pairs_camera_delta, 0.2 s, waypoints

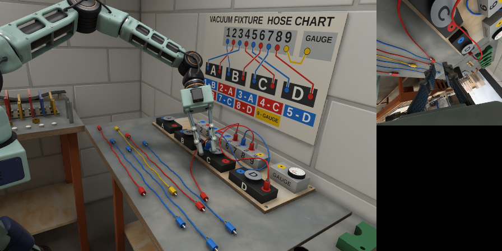R 53 61 751, 17 93 -33, 98 -17 2, 23. Base. Camera 1287, 6 -93 -36

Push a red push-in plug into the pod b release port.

position x=-9 y=+30 z=-16 rotation rx=-10.4 ry=-8.8 rz=+0.3 | base forward=+0 left=+0 turn_left=+0.0
